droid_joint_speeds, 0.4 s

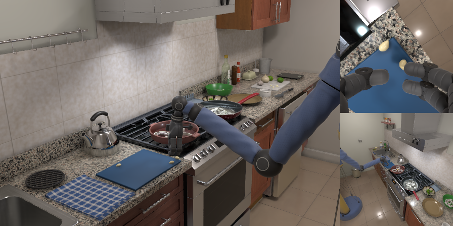R joints 28 6 48 90 -41 -110 -105, 733 -664 977, 15 -5 -99, -11 99 -7, 21, tips 0 -23 159, 15 21 160, -15 21 160. Torso joints 939. Base. Camera 868 1058 1780, -7 -94 -32, -100 8 -3

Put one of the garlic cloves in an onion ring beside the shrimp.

[0.01, 0.00, -0.02, -0.03, -0.02, -0.03, -0.03, 0.86, 0.000, 0.000, 0.000, 0.000, 0.000, 0.000, 0.000, 0.000, 0.000, 0.000, 0.000, 0.000, 0.000]
